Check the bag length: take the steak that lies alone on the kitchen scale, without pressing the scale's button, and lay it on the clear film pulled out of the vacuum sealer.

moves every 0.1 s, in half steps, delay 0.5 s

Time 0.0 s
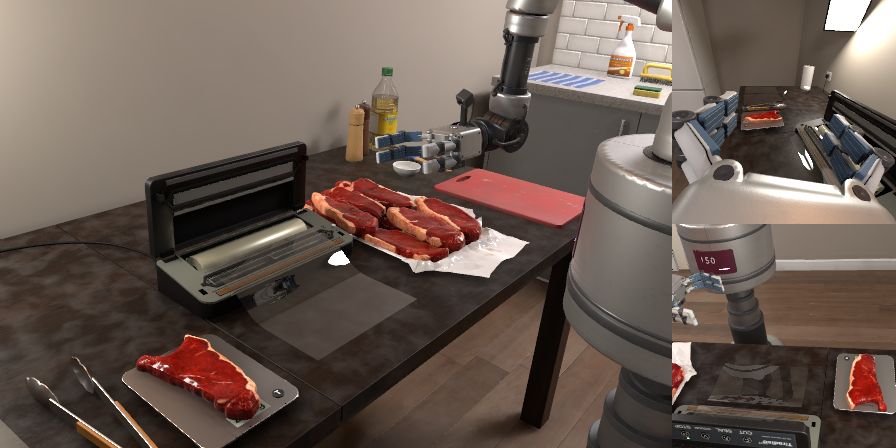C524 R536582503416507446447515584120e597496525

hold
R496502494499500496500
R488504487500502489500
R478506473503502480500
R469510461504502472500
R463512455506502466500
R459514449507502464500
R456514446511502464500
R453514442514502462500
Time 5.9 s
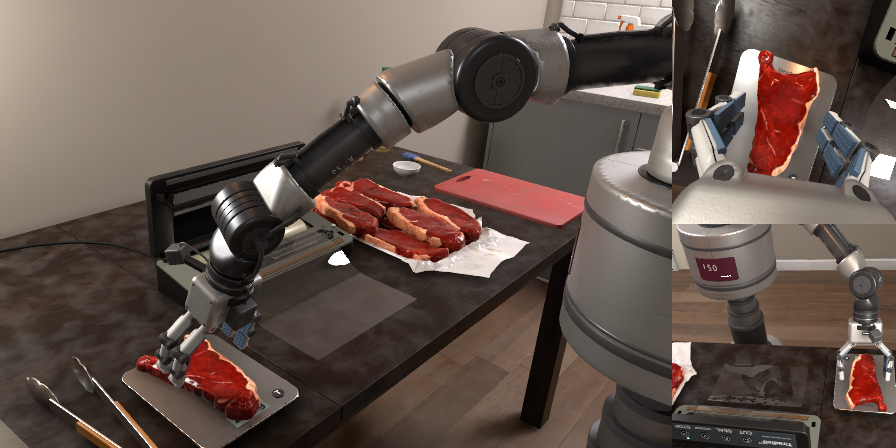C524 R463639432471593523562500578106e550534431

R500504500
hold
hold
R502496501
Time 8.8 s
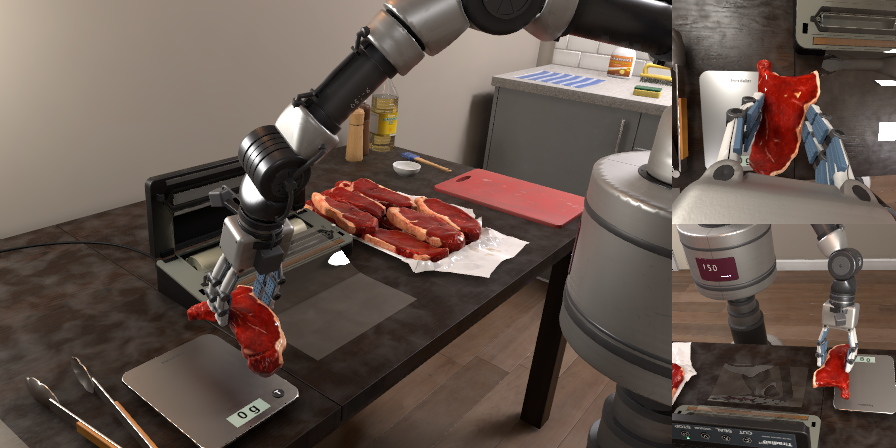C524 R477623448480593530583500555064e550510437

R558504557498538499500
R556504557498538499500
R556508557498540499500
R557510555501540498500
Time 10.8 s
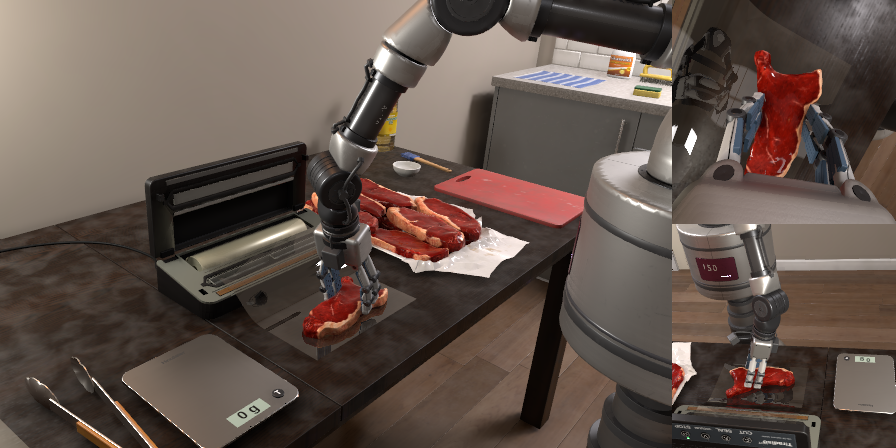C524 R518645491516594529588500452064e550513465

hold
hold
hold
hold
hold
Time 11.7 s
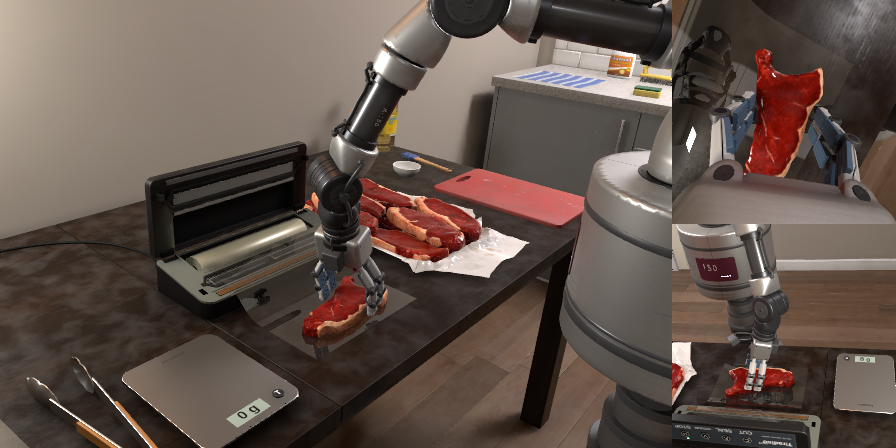C524 R519645491516594529588500452089e550514465

R493426491
R493412489
R493408489
R495418490
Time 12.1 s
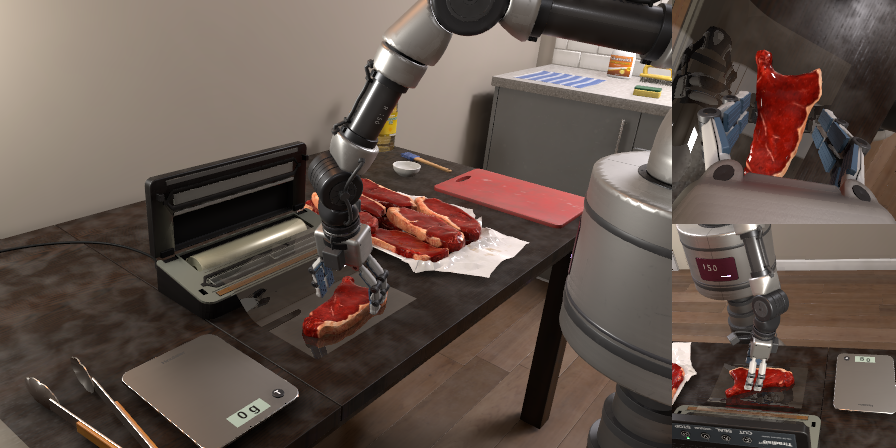C524 R519644491516594529588500452100e550513465

R496438492
R499468497
hold
hold
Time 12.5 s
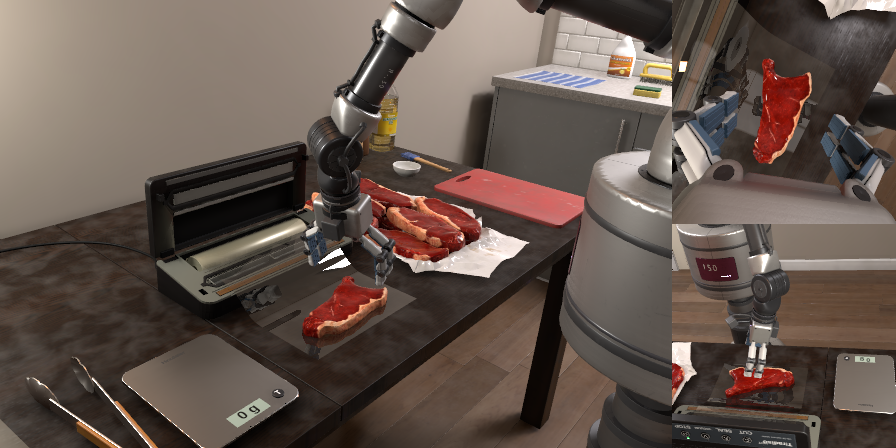C524 R517628489515594529588500452120e553501463

hold
hold
hold
hold
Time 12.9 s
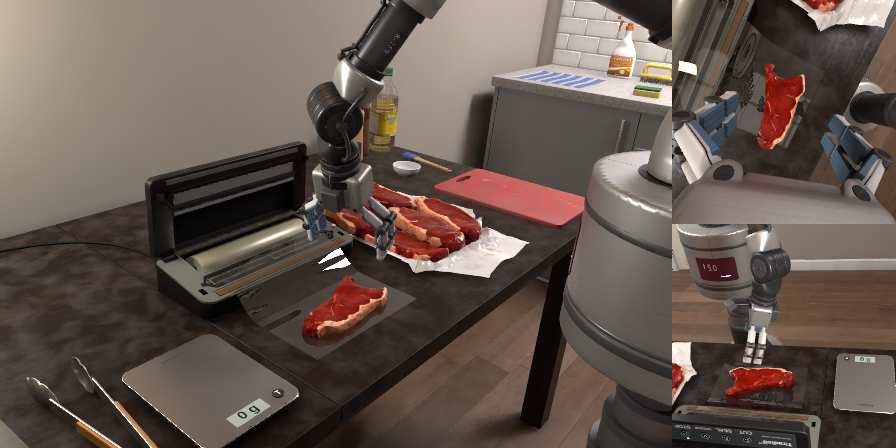C524 R517617488515594529588500452120e557491462

hold
hold
hold
hold
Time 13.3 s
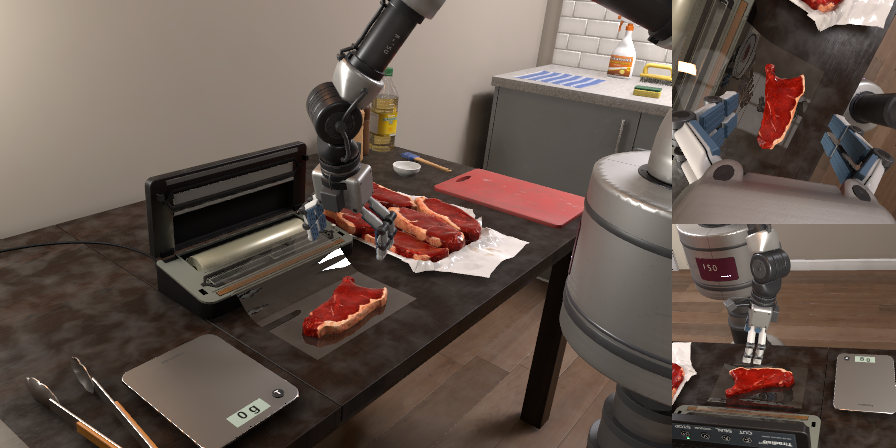C524 R517617488516594529588500452120e557492462

hold
hold
hold
hold
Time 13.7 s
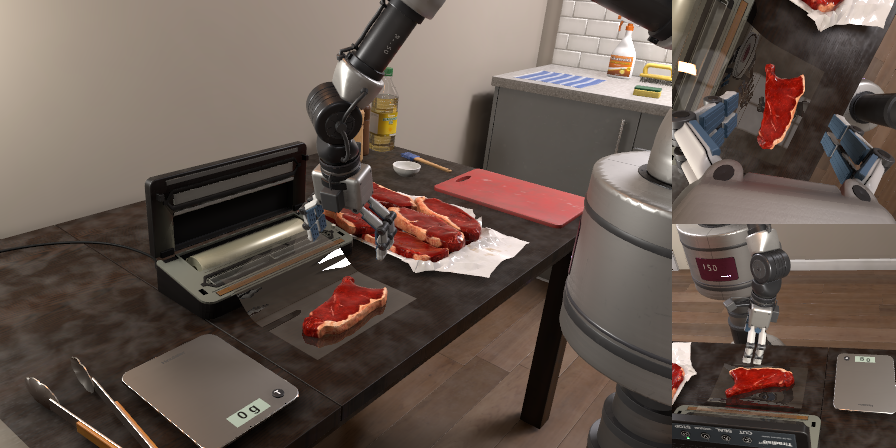C524 R517617488516594529588500452120e557492462

done
